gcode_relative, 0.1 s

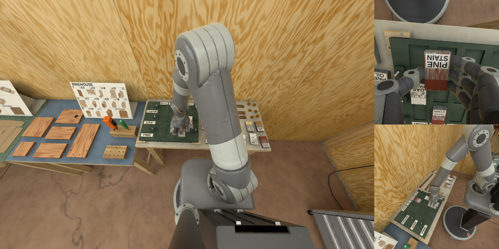R 415 200 92, -1 -1 -100, 0 100 -1, 45, tips 0 -35 175, 30 33 178, 0 33 178, -30 33 178. Base. Camera 7 157 879, 50 1 -87, 1 -100 0

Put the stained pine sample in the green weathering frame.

G91 G1 X0.8 Y7.5 Z-8.3 A0.2 B-0.3 C-0.7 S29.9
